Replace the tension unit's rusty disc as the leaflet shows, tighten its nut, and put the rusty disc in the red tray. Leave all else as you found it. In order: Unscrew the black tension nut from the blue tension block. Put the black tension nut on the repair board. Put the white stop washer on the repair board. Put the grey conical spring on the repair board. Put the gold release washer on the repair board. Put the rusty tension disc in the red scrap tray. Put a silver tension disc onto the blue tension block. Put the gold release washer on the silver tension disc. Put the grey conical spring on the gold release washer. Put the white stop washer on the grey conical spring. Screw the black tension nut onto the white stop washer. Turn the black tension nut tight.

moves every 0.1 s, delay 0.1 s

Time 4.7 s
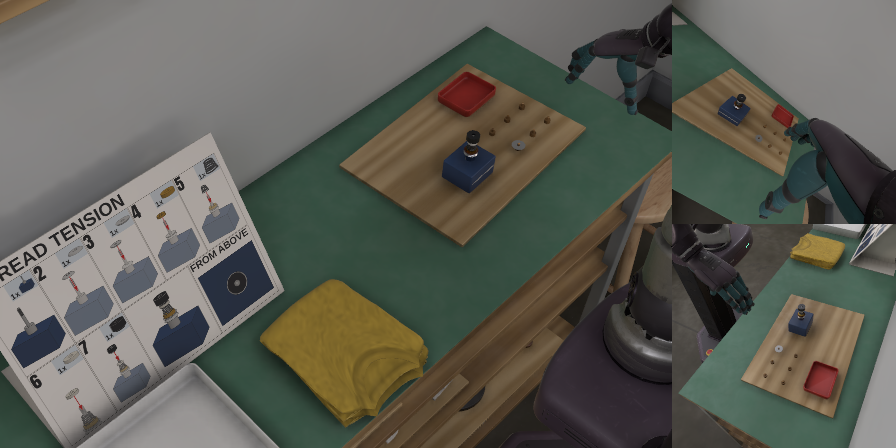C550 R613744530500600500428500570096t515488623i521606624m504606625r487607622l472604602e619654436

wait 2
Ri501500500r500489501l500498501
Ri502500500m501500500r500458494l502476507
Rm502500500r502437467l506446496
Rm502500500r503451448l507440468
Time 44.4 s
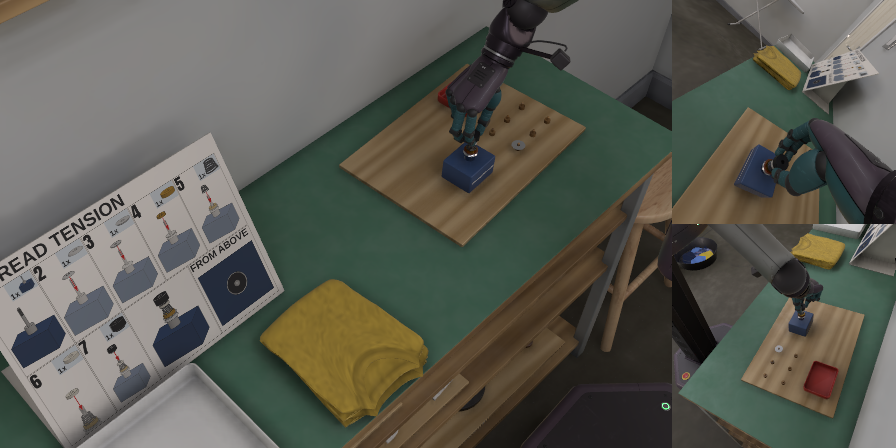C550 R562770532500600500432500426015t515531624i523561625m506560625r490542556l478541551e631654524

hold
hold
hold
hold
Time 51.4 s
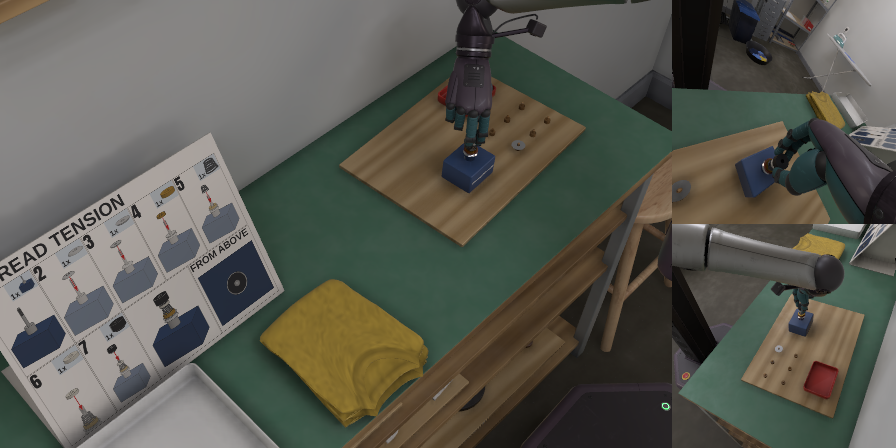C550 R562770532499600500501500400015t514532624i525561626m506561625r490540559l479540554e639690536

R500499499500430499500
R500499499500430499500r500501499l500501499
R500499499501429499500e462479482
R501499499501429499500
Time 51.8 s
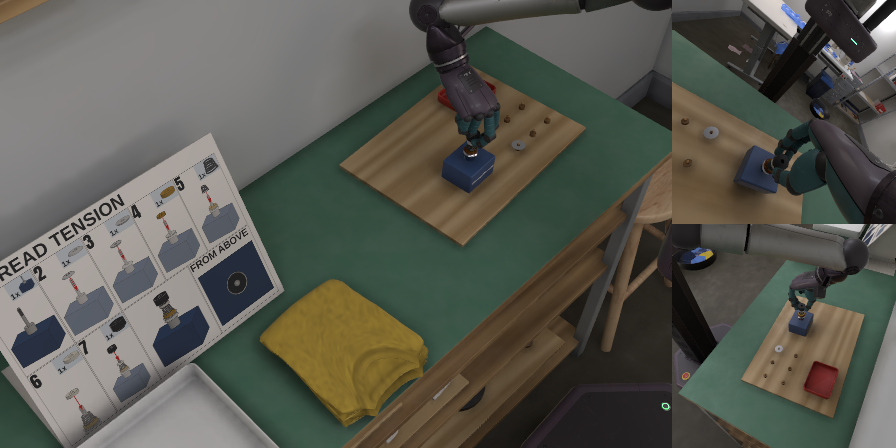C550 R562770532499600499572500431015t514532624i525561625m506561625r490541557l478541552e621690531

R501499499501429499500r499501499l500501499
R501499500501430499500
R501499500501430499500
R501499500501430500500
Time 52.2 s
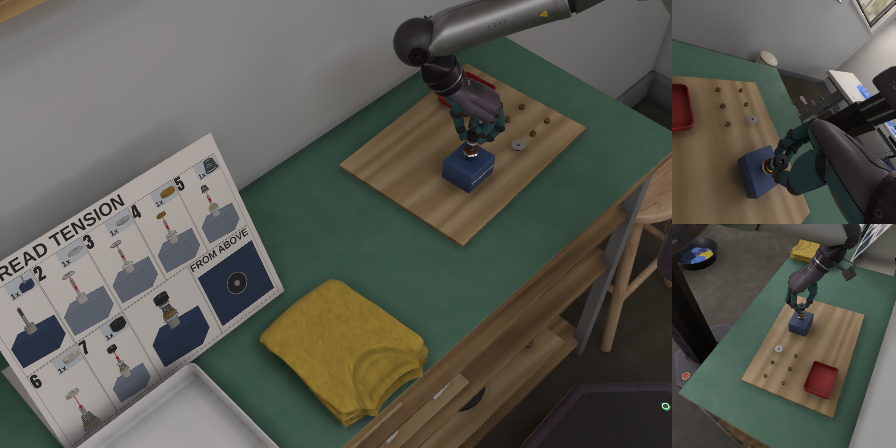C550 R562770531499600500600501504015t515532624i525561625m506561625r490542556l478542551e614681527

R501499500500430500500
R501499500500430500500
R500499500501430499500
R500499500501431500500e535474505
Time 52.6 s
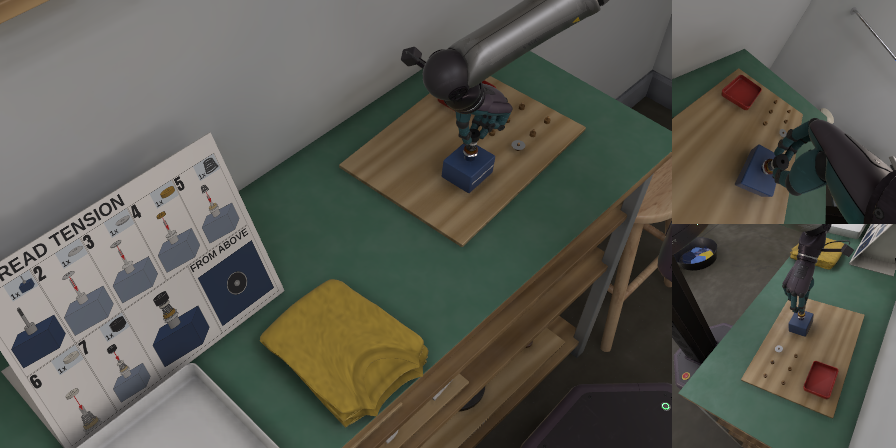C550 R562770532500600500566501575015t514531624i525560625m506561625r489542556l478542551e618671527

R500500500500431500500
R501499500500431500500
R501499499500430500500t506521493r500501500e551478504
R501499499500430501500
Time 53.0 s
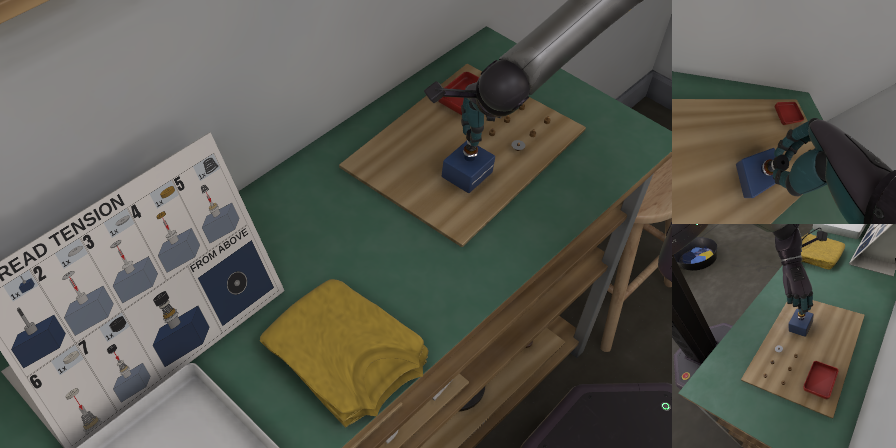C550 R562770532500600500492500600015t513530624i524559625m506561624r489542556l478542551e631662528

R501500499500430501500
R501500499500430501500e534480495
R501500499500430501500
R500500499500430501500
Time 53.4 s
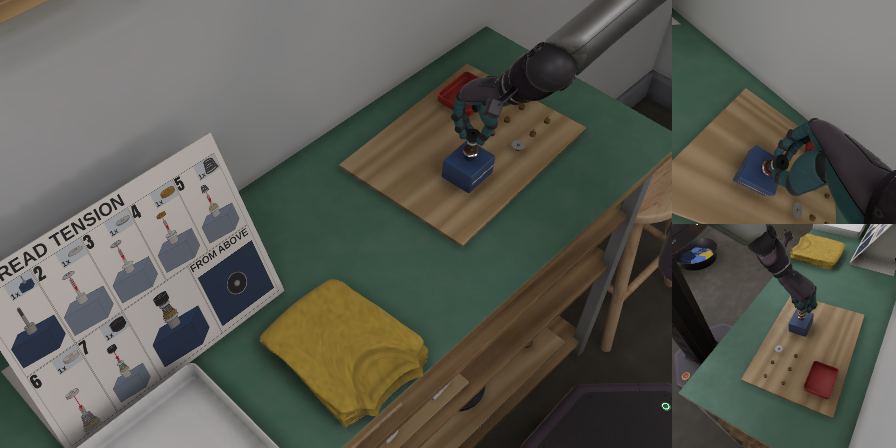C550 R562770532501600500423501563015t515530624i524560625m506560624r490543556l478542551e645654527

R500499500499431502500
R500499500499431501500
R501499499499431500500t503522492i497490496m500494497
R501499499499432500500
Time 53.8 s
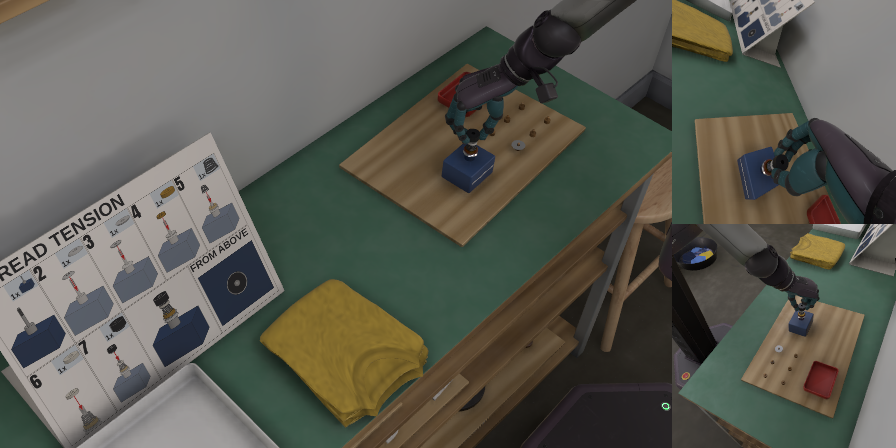C550 R562770532500600501401500489015t516530624i524560625m506560624r490543556l478542551e639647522

R501499500499440499500e469522504
R501499500499452499500
R500498500499470499500
R500496500500485500500
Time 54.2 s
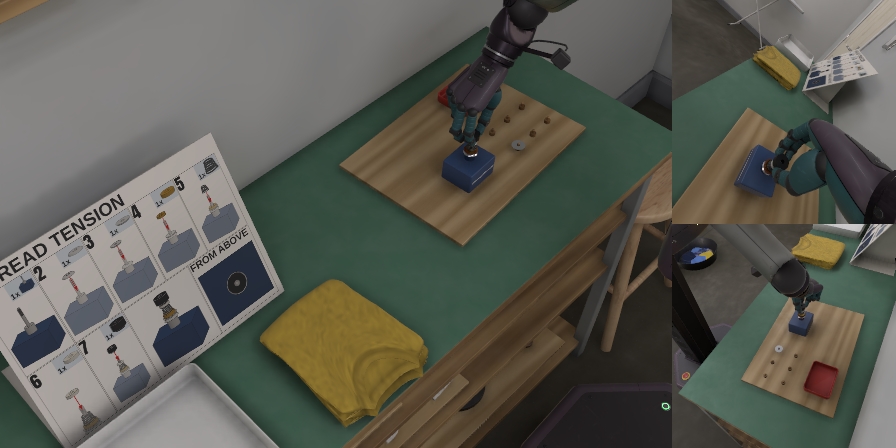C550 R562770532500600500432500427015t515531624i523561625m506561624r490543556l478542551e630653523

hold
hold
hold
hold
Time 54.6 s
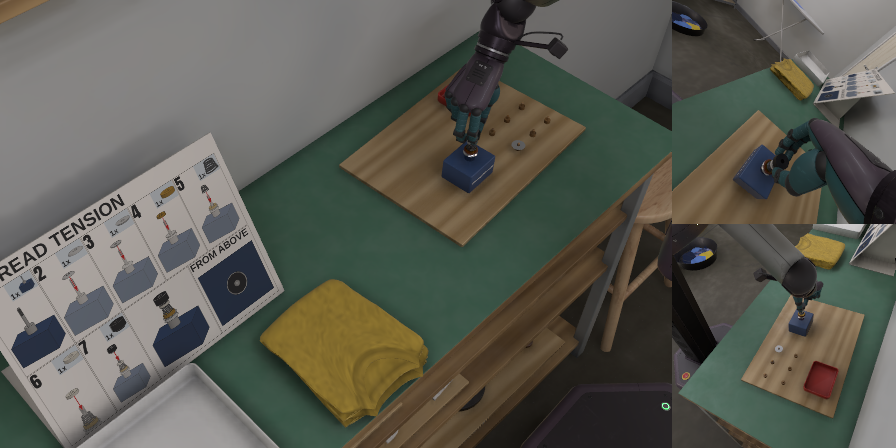C550 R562769532500600500442500418015t515531624i523561625m506561624r490543556l478542551e628654523

R500499499
hold
R500497499t502520493i498487496m500492497
R500494499
R500491499
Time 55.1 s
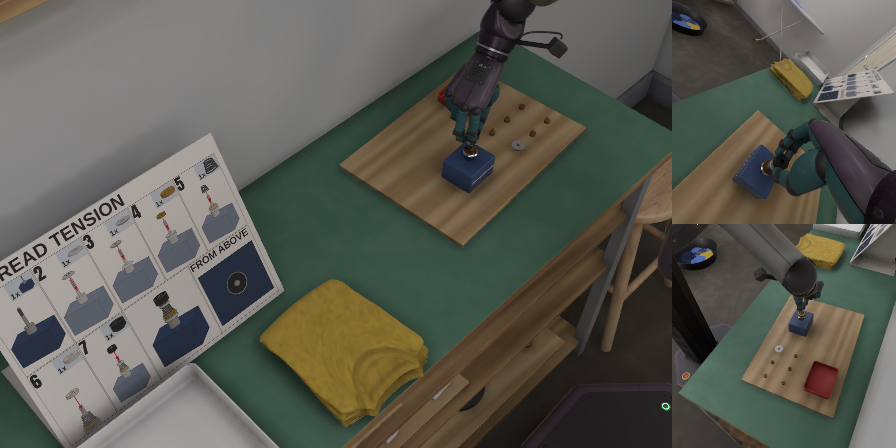C550 R562769532500600500442500418015t515531624i524561625m506561624r490543556l478542551e627654523

R501490499
R503490501500504500500
R507492504499511500500
R512494509500518500500
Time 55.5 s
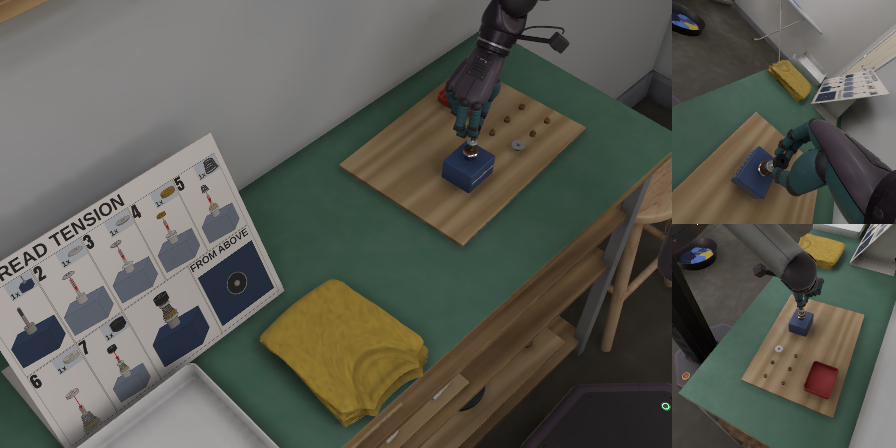C550 R562766532500600500440500420015t515532624i524561626m506561625r490543556l478542551e628652522

R519496514500521500500
R525498520500523500500
R531500525500523500500
R534502528500523500500
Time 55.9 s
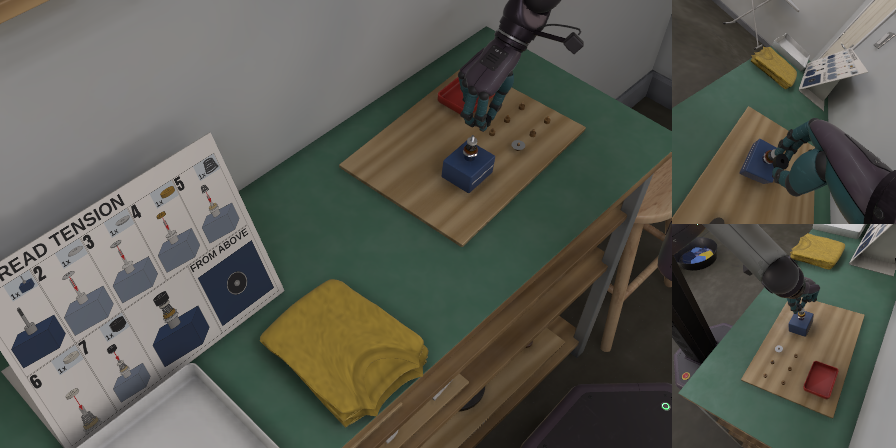C550 R568764537500600500423500436015t515532624i524561626m506561625r490543556l478542551e635648522

R537505529500523500500e527496502
R537506530500523500500
R538508530500523500500
R537510530500524500500
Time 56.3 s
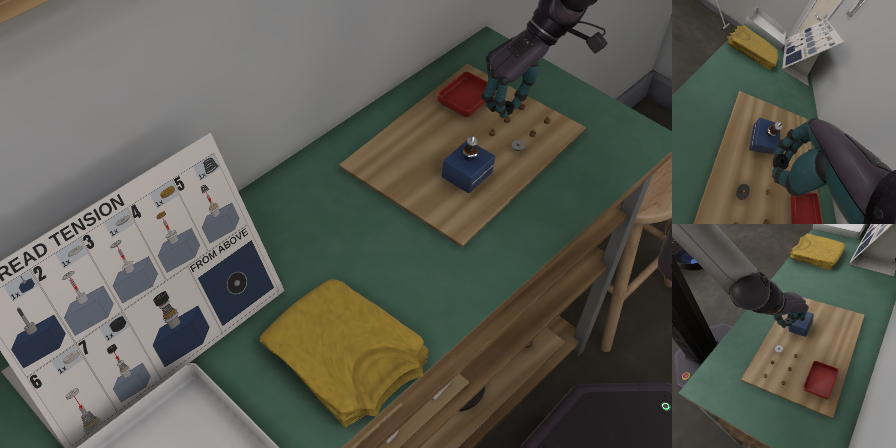C550 R580766547500600500409500459015t515532624i524561626m506561625r490543556l478542551e644647523

R537513530500524500500
R536515529501523500500
R535518528501523500500
R533522526501523500500
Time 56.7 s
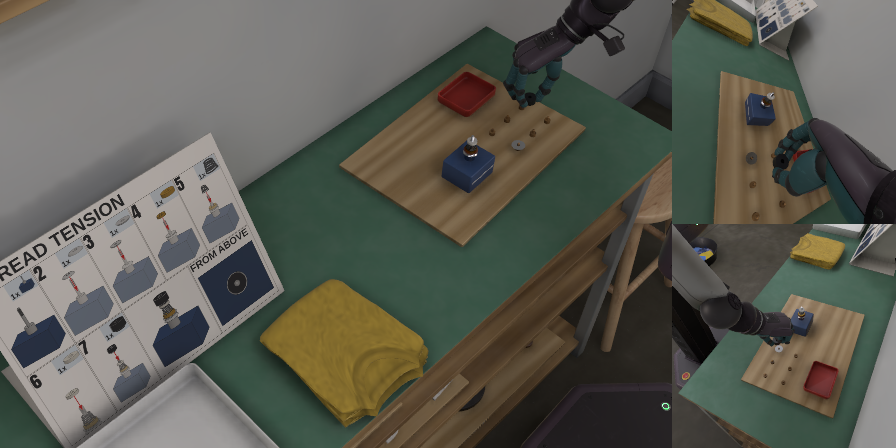C550 R592771557500600500401500485015t515532624i524561626m506561625r490543556l478542551e654649525

R531527524500523500500
R526530521500523500500
R520531516500523500500
R513528510501523500500
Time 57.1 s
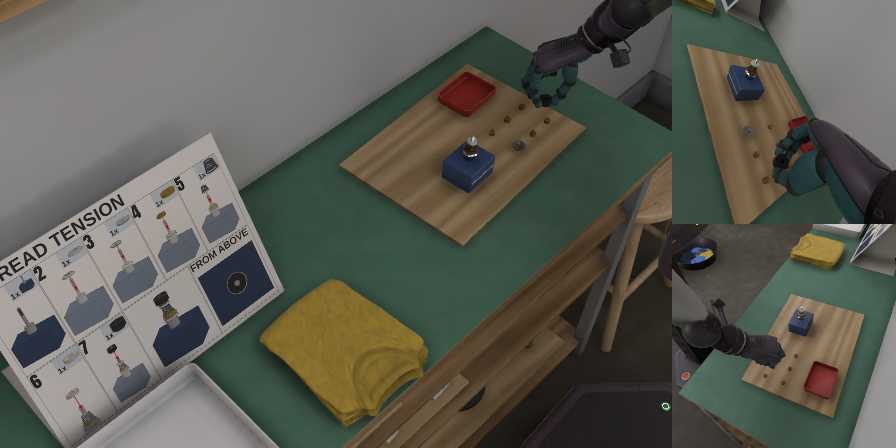C550 R602780565500600499401500511015t515532624i524561626m506561625r490543556l478542551e662655527

R508524505501524500500
R504516501501520500500
hold
hold
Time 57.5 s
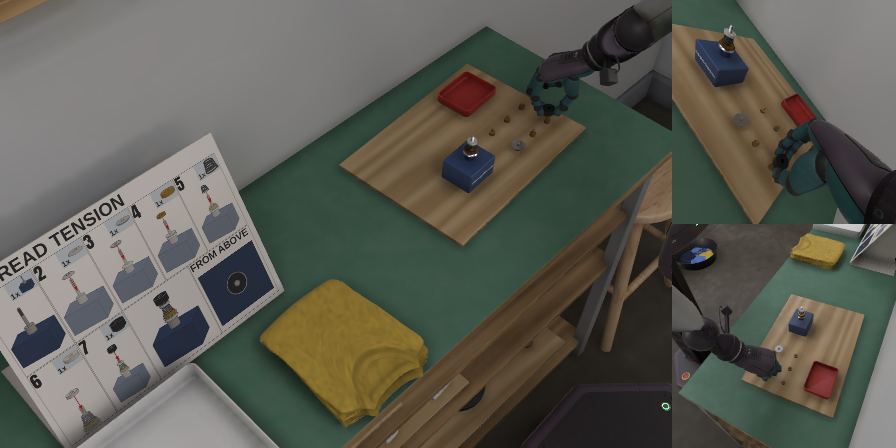C550 R605787567500600500407500536015t515532624i524561626m506561625r490543556l478542551e671663530

hold
hold
hold
R501501499500500500500
R502503499
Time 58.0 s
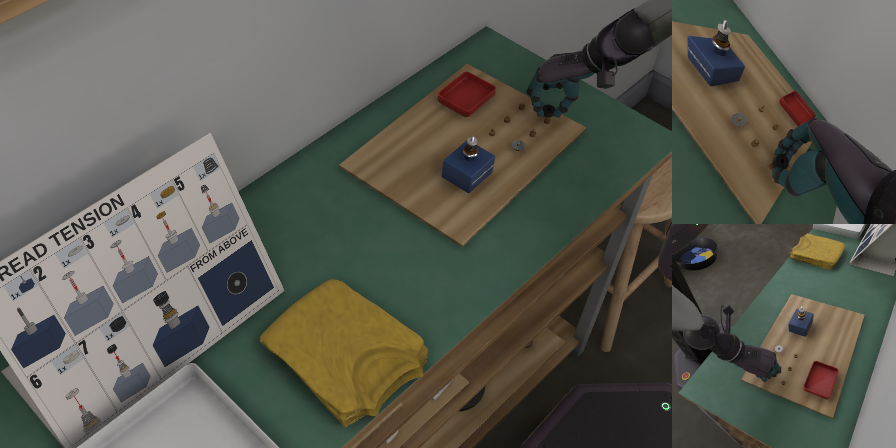C550 R605788567500600500407500538015t515532624i524561626m506561625r490543556l478542551e673664530

R502505499
R501506499
R500506499
R501506499
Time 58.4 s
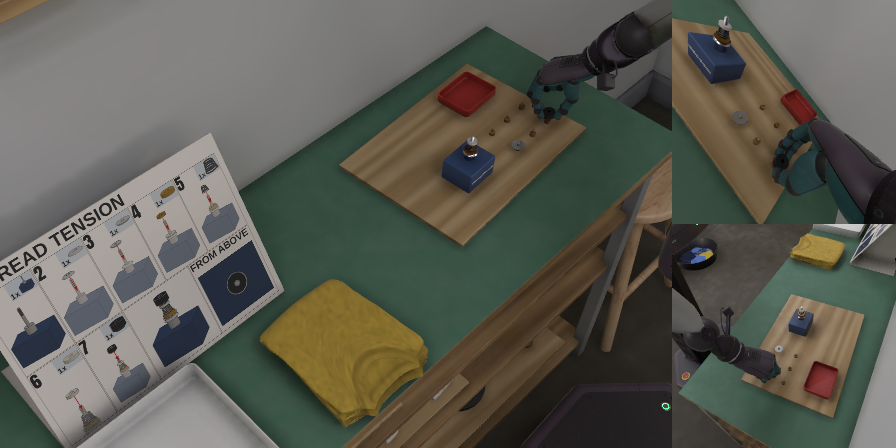C550 R605790567500600500408500538015t515532624i524561626m506561625r490543556l478542551e673665530

R501504499
hold
R500500499
hold
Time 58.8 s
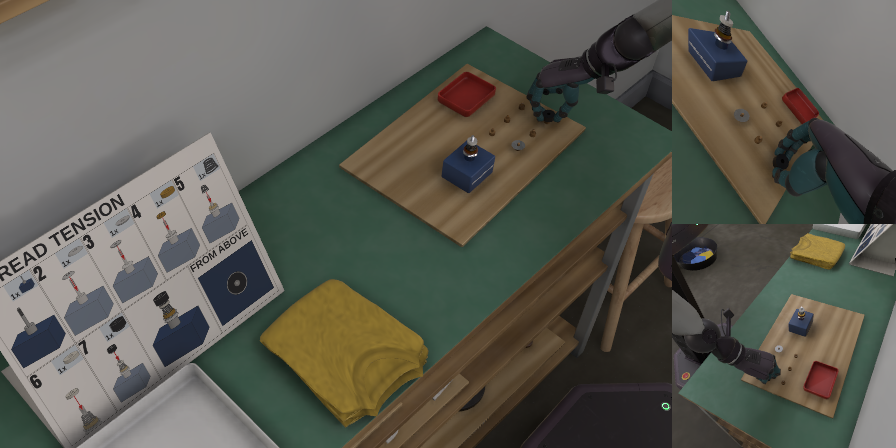C550 R605791567500600500408500538015t515532624i524561626m506561624r490543556l478542551e674667531

hold
Rt501510498i499493498m500496499
Rt500501500i500500501m500499500
Rt500498500i500502500m500502500
Rt500497500i500504500m500504500
Rt500494500i500508499m500507500r500499502l500499501
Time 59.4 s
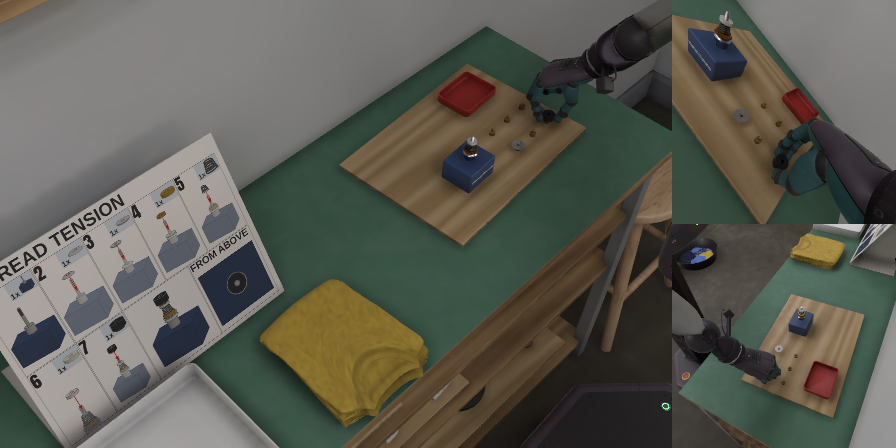C550 R605791567500600500408500538018t515529624i524562626m506562625r490543556l478542551e674667531

Rt500494500i499508499m500507500r501497503l501497503
Rt501497500i499504500m500504501r500499505l501497504
Rm500501500r500499504l501499505
R500496499i500499500l500500504
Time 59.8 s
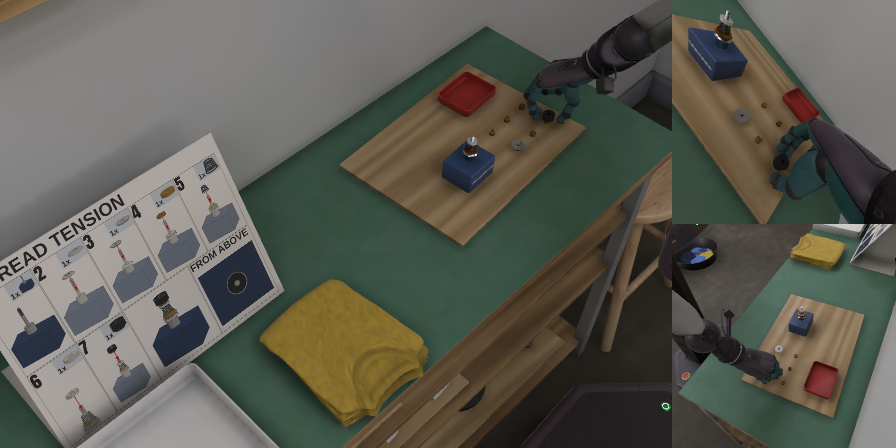C550 R605791567500600500408500538032t515524624i523570625m506570625r490541559l478539554e674667531

R500491499r500500502l501499503
R500483499r500500502l500500502
R500475498r500500502l500500502
R500475498r500500502
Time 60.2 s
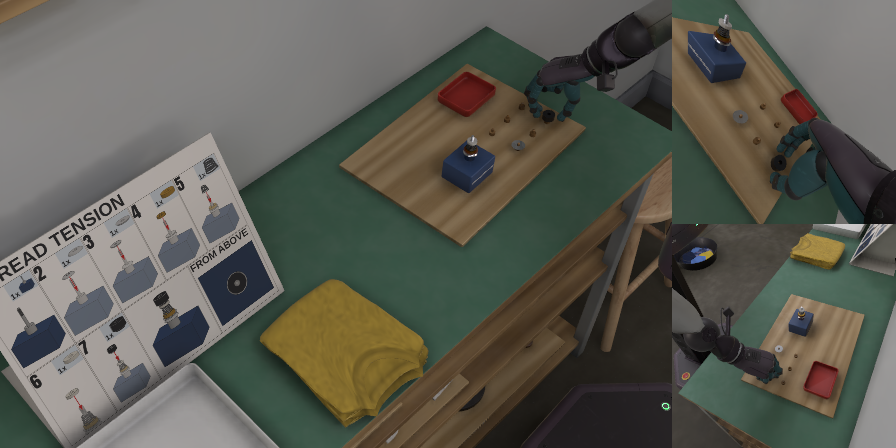C550 R605789567500600500408500538031t515524624i523569625m506569625r490541563l479539558e673665530

Rr500500502
R500492499r500500502
hold
hold
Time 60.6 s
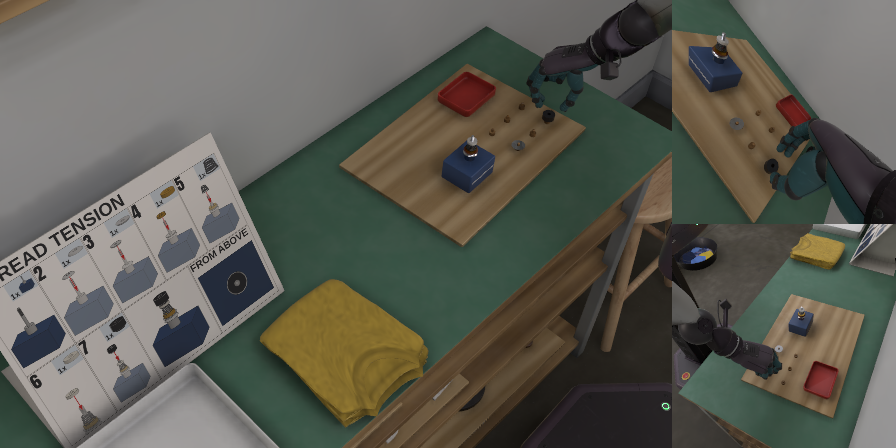C550 R605783567500600500408500538031t515524624i523569625m506569625r490540565l478539559e672659528

hold
hold
Rt500496501i500506502m500496498
Rt500486502i498517502m499484487
Rt499474500i496528500m499475468
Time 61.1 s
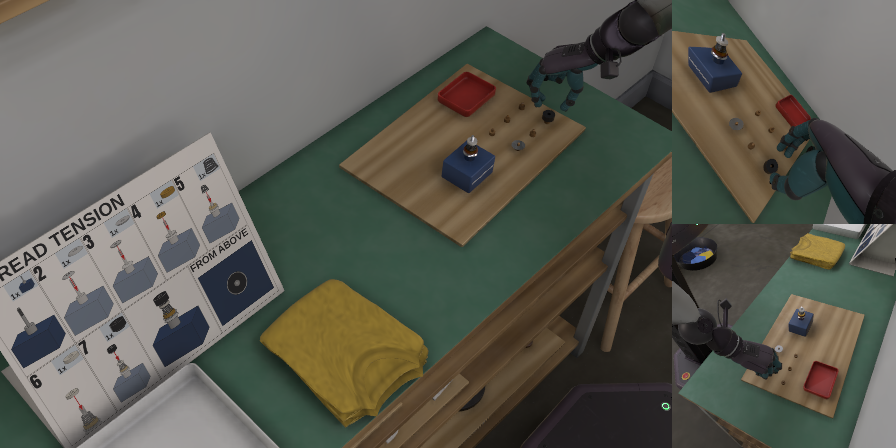C550 R605783567500600500408500538034t515521625i523573627m506566623r490541566l478539559e672659528

Rt500471498i495528497m500482462
Rt500478497i494518496m501493471
Rm501499482
hold
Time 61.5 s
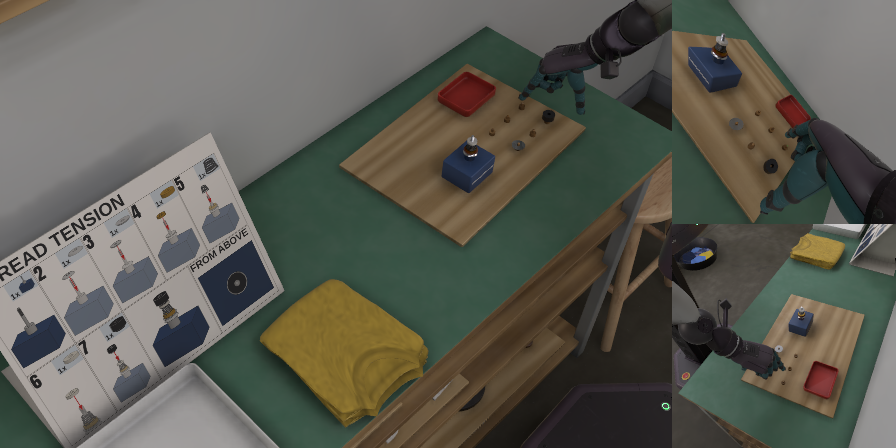C550 R605783567500600500408500538069t515490624i517603625m506544581r490541566l478539559e672659528

Ri499503499m500499495
R500498499500501500500t500505501i499495500
R500494498500508500500t500511501i499488500
R498490497500515500500t500514501i500487498
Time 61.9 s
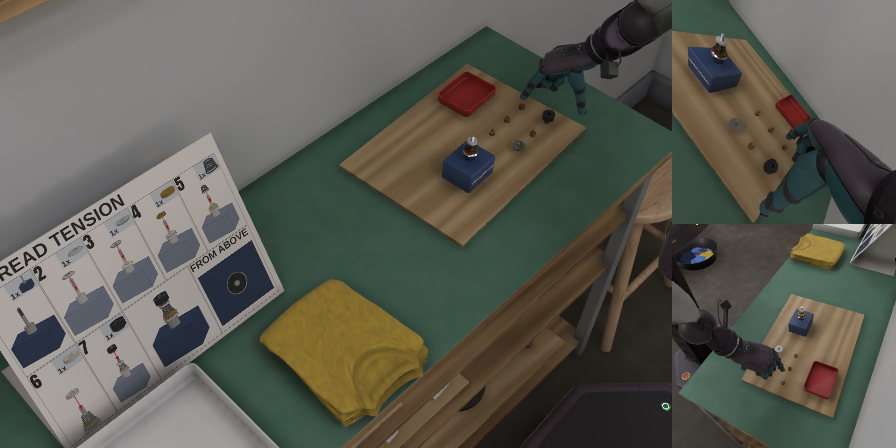C550 R605782567500600500408500539065t515491624i515599625m506543574r490541566l478539559e672659528

R494484494500520500500t500512497i500488490
R489481489500522500500t500511491i501488483e521501494
R483479483500523500500t501512483i501490486e523508496
R477480478500523500500t501509486i502490493e520514500
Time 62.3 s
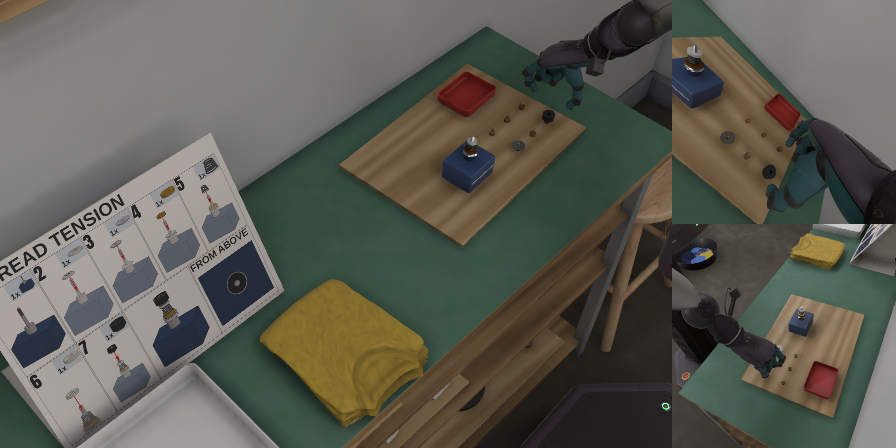C550 R603778565500600500419500558037t515509618i516579611m506543574r490541566l478539559e676658526

R472482474500523500500t501511491i501490498e509518505
R469483473500523500500t501511497i501495500e497517508
R467486471500523500500t500504499i500498499e485517511
R466488470500523500500t500502499i501495498m500500499r500500499l501500499e474515513
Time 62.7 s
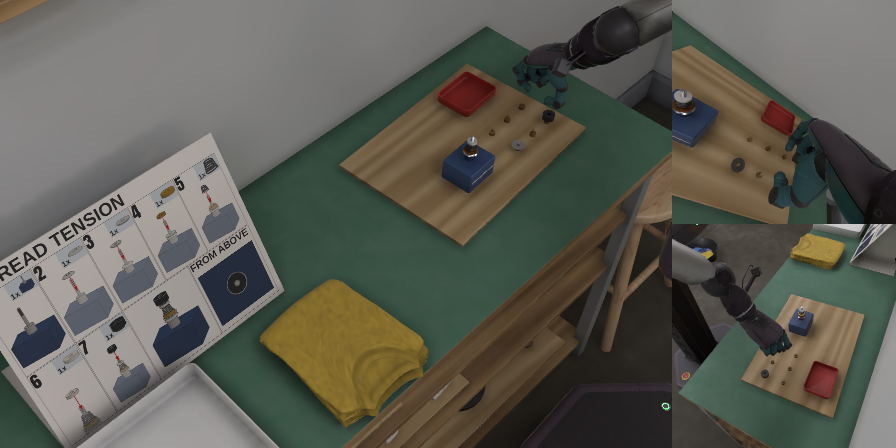C550 R594772557500600499437500578019t517523607i517570608m506543574r490541566l478539559e681663527

R466491469501523499500i500498500m500501500r500499500l501500500e464514515
R466492470501524499500t500503500
R466494469500524500500t500503500i500498500m501500500r500500499
R466495469500523500500i500501500m500500501r500501500
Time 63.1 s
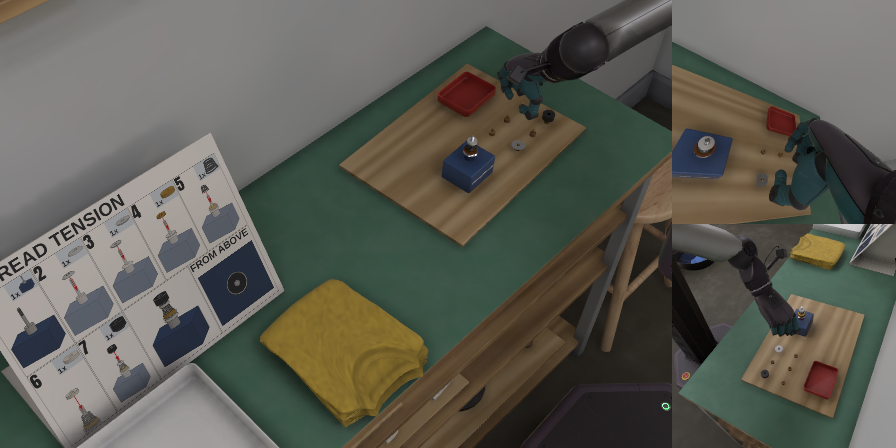C550 R582769548500600500460500592017t517524606i517568607m506544574r490540566l479539559e671667531

R466497469500523500500e442514507
R467498470500523499500r500500501e442516505
R469499473500523499500e444518502
R473501477500523500500
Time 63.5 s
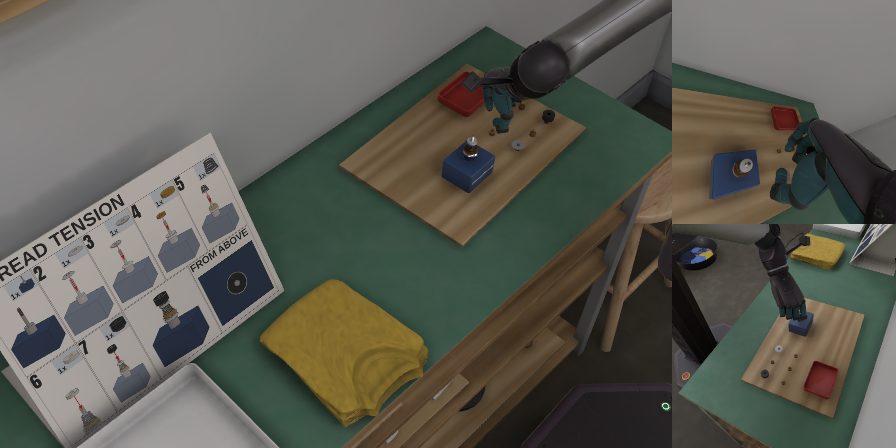C550 R570768538500600499486501599015t517526606i517568607m506544575r490540566l479539559e653671534

R480502482501523500500
R487503486501522500500
R493502491500516499500
hold
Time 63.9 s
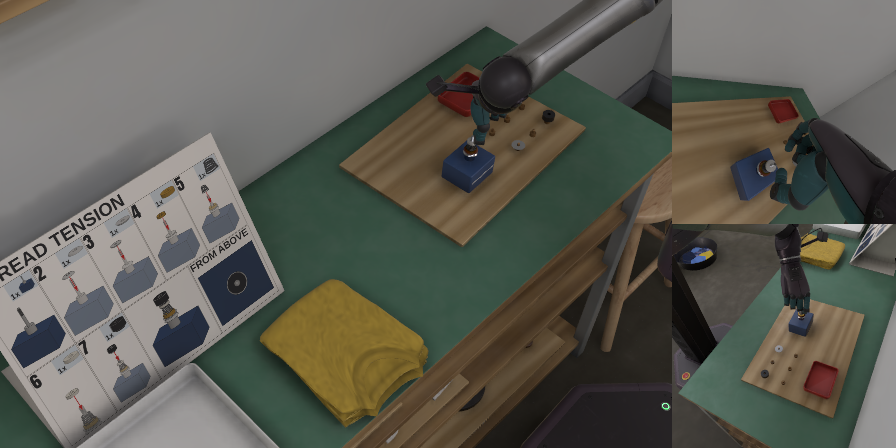C550 R564769532500600500512500599015t517526606i517568607m506544575r490540566l479539559e637676534

R499500499500503500500
hold
R501500500
hold
R501501499
R501502499
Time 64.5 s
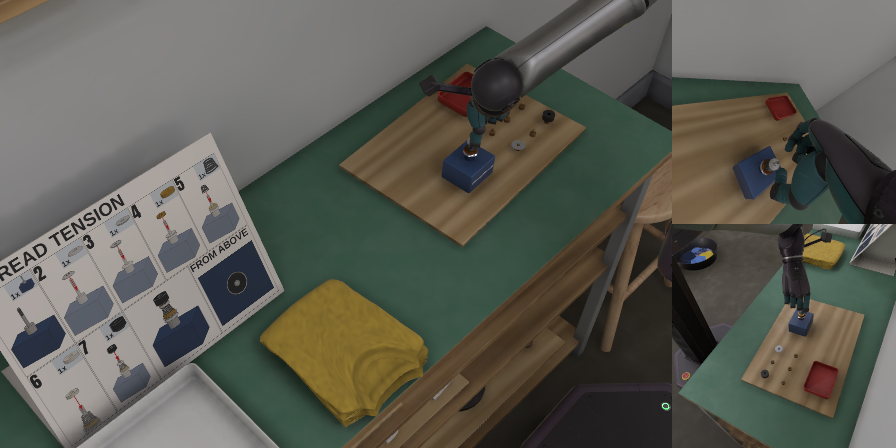C550 R563769532500600500517500599015t517526606i517568607m506544575r490540566l479539559e634678534

R501507499
R501514500
R501517500e495515501
R500515499
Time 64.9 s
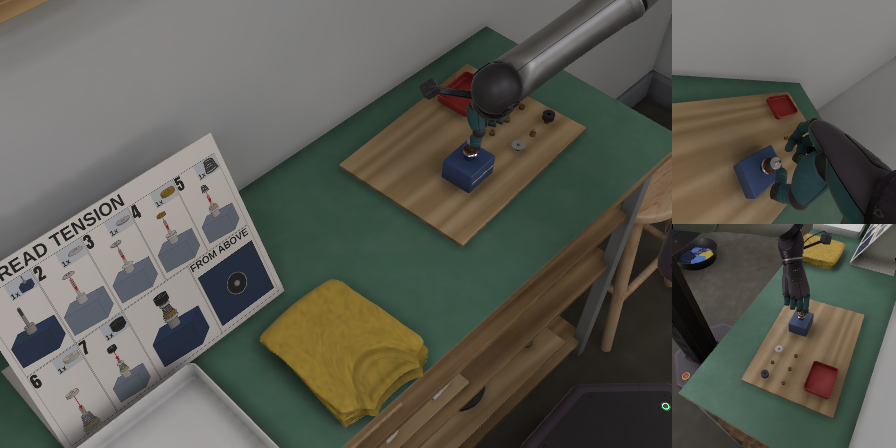C550 R563772532500600500517500599015t517526606i517568607m506544575r490540566l479539559e634679534

R501510499
hold
hold
hold
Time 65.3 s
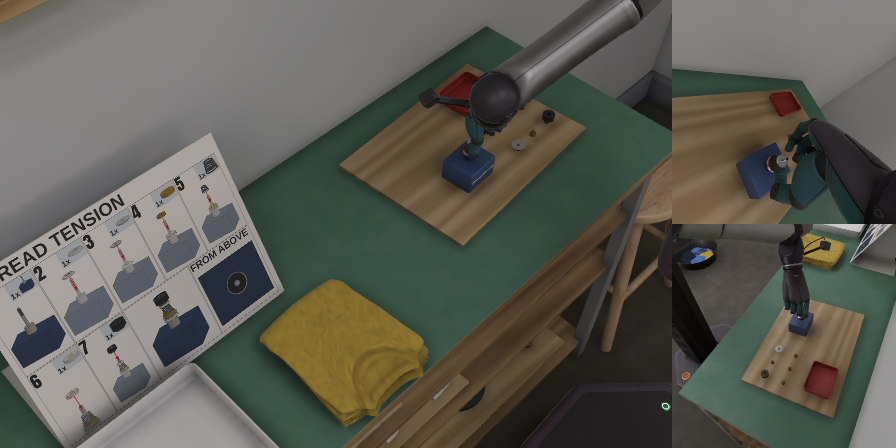C550 R563776532500600500517500599015t517526606i517568607m506544575r490540566l479539559e633682534

hold
Rt500504500i500495500
hold
Rt501504500i501495500
Ri501495500
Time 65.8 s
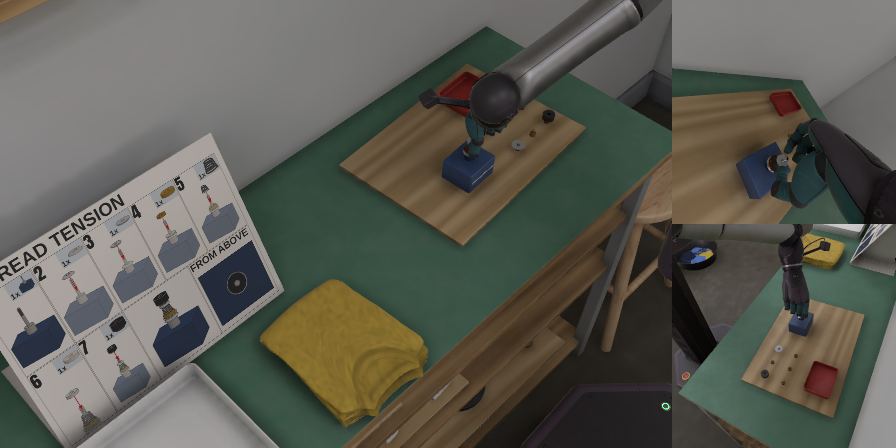C550 R563776532500600500517500599010t517529606i518564608m506544575r490540566l479539559e633682534

Ri500495500
Rt500502500i500495500
Rt500503500i500498500
Rt500500499i500499499m500500499
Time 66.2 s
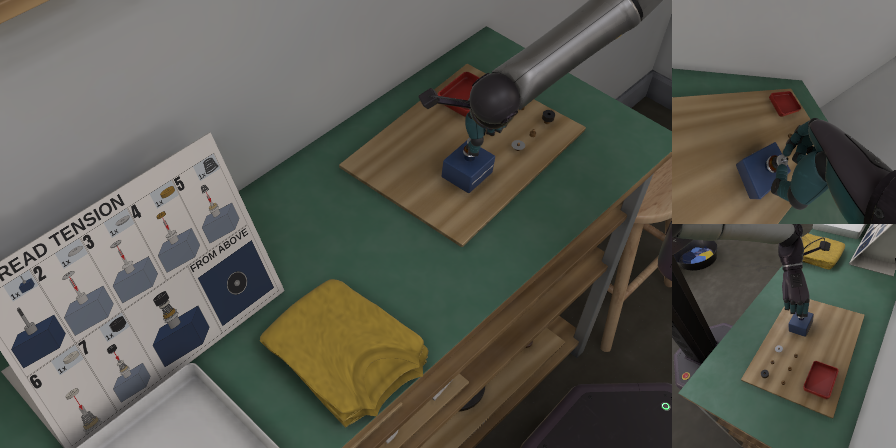C550 R563776532500600500517500599006t518531606i518560608m506544575r490540566l479539559e633682534

Rt500502498i501497498m500500497r500500498l500500498
Rr500500497
R500498500t500503499i500496499m500500497r500500497l500500497
R500495500t500504499i500495498m500500497r500500497
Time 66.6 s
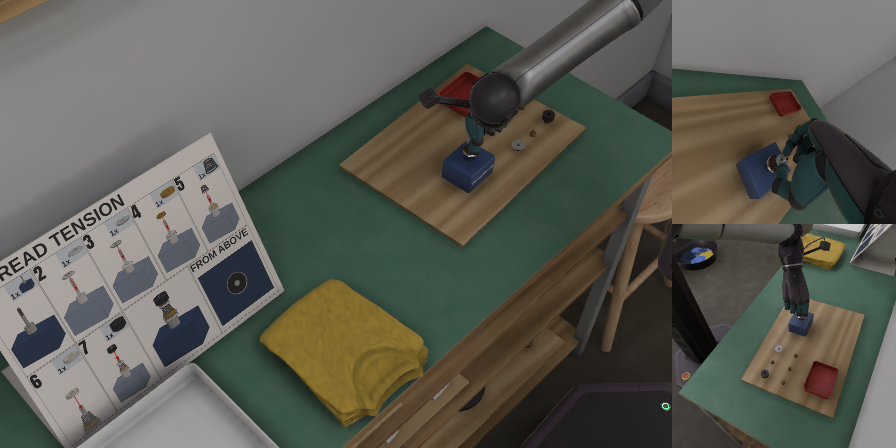C550 R563776532500600500517500599005t518532606i519560607m506544572r490540564l479539558e633682534

R501491500i501494498m500500497r500500497l501501498
R501488499t501506498i501493497m500500497r500500497l501501498
R501486499
R501485499t501507497i501493497m500500497r500500497l500500498
